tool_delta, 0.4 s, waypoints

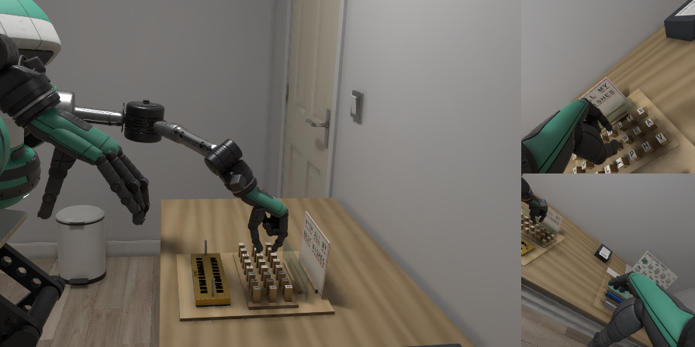R -205 240 682, 0 100 0, 99 0 11, 96, tips 15 -12 123, 21 106 124, 4 106 125, -13 107 122, -28 104 102. L 37 468 1141, -1 100 0, -99 -1 -16, 9, tips 15 -28 124, 16 -60 124, 6 -44 74, -10 -40 65, -21 -39 60. Base. Camera 579, 1 26 97, 100 -4 0

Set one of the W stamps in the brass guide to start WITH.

R500499499 L500495525501500500498t500497500i500500500m500500500r500500500l501500500 B500500500
